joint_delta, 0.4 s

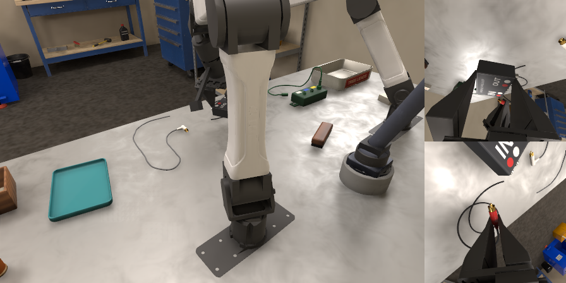R joints 28 34 72 51 73 53, 446 2 95, 19 43 -88, 31 83 47, 10. L joints 25 5 106 51 68 -42, 349 122 97, 11 -46 -88, 95 32 -5, 59. Camera -179 548 437, 67 -49 -56, -61 -79 -4

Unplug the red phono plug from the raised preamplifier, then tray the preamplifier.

R526571433603592564490 L496518465528553516490
